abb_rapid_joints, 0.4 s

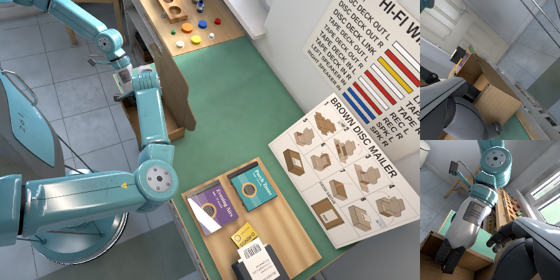R joints 68 13 -85 89 55 -45 7, 456 97 902, 9 8 -99, 33 94 10, 63, tips 15 8 124, 21 87 126, 4 87 125. L joints 51 48 -79 97 86 -36 -59, 416 137 805, 17 -7 -98, -1 100 -7, 9, tips 16 -39 122, 21 -62 126, 4 -63 125. Torso joints 349. Base. Camera 289 -439 1660, 32 32 -89, 87 -47 14
T_ROB_R: MoveAbsJ [67.7,13.5,-85.2,88.9,55.2,-45.1,6.9], vmax, fine, tool0;
T_ROB_R: g_MoveTo 63.4;
T_ROB_R: Set_thumb [14.5,8.1,124.2];
T_ROB_R: Set_index [21.2,86.5,125.6];
T_ROB_R: Set_middle [4.0,86.5,125.2];
T_ROB_L: MoveAbsJ [50.9,47.6,-79.3,97.1,86.3,-36.3,-58.6], vmax, fine, tool0;
T_ROB_L: g_MoveTo 8.9;
T_ROB_L: Set_thumb [15.7,-38.5,122.0];
T_ROB_L: Set_index [20.9,-62.0,125.7];
T_ROB_L: Set_middle [3.9,-62.7,125.0];
Set_torso [348.7];
Set_base [0.0,0.0,0.0];

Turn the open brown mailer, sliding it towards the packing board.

T_ROB_R: MoveAbsJ [55.1,23.4,-78.4,106.0,26.8,-56.8,38.7], vmax, fine, tool0;
T_ROB_R: g_MoveTo 74.3;
T_ROB_R: Set_thumb [15.2,3.4,124.3];
T_ROB_R: Set_index [21.2,90.7,125.7];
T_ROB_R: Set_middle [3.9,90.6,125.2];
T_ROB_L: MoveAbsJ [53.2,50.3,-78.4,102.7,84.7,-38.7,-53.5], vmax, fine, tool0;
T_ROB_L: g_MoveTo 18.2;
T_ROB_L: Set_thumb [15.6,-30.8,123.0];
T_ROB_L: Set_index [21.0,-65.8,125.7];
T_ROB_L: Set_middle [3.9,-65.3,125.0];
